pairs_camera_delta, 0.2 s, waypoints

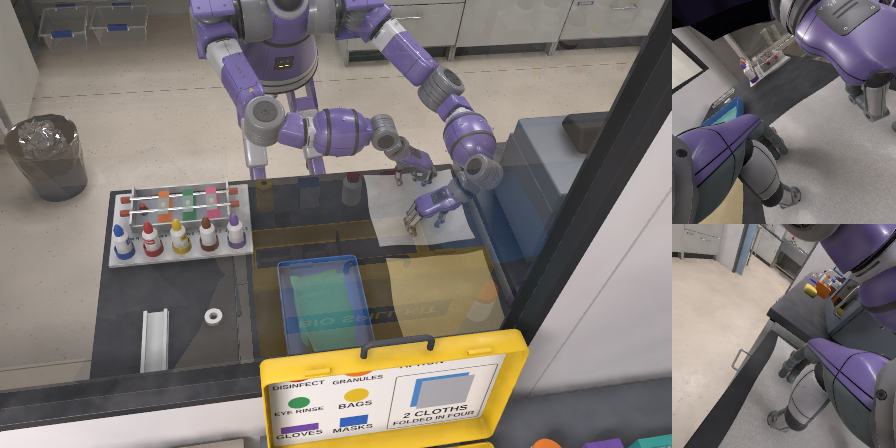R 208 -118 1623, -4 64 76, 99 -8 12, 50, tips 15 14 124, 23 79 125, 6 79 125, -10 40 66. L 228 1 1524, -5 65 76, 99 -7 12, 50, tips 15 -14 124, 21 -79 125, 4 -79 125, -13 -80 121. Base. Camera 1169, 5 -64 -76

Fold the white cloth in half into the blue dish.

R: position x=-1 y=+3 z=+3 rotation rx=+0.0 ry=-0.2 rz=+0.2 grip=-22 thumb thumb_x=+0 thumb_y=+6 thumb_z=+0 index index_x=+0 index_y=-6 index_z=+0 middle middle_x=+0 middle_y=-9 middle_z=+0 ring ring_x=+0 ring_y=+0 ring_z=+0 | L: position x=+0 y=+3 z=+3 rotation rx=+0.3 ry=-0.3 rz=-0.4 grip=-22 thumb thumb_x=+0 thumb_y=-6 thumb_z=+0 index index_x=+0 index_y=+5 index_z=+0 middle middle_x=+0 middle_y=+9 middle_z=+0 ring ring_x=+0 ring_y=+11 ring_z=+0 | base forward=+0 left=+1 turn_left=+0.0
